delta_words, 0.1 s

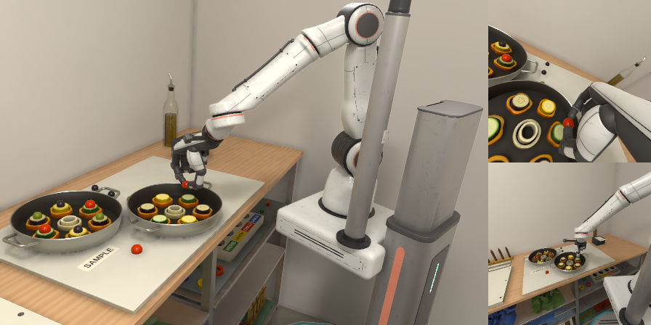R -132 527 1154, -2 100 1, -67 -2 74, 9, tips 25 44 155, 26 85 156, 9 63 91, -14 60 81, -31 59 74. Base. Camera 599, 3 35 93, 100 -8 0

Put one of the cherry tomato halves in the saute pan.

R right 9 down 8 near 8 ccw 2 close 9t500503498i501496499m500500500r500500500l501500500 B500500500
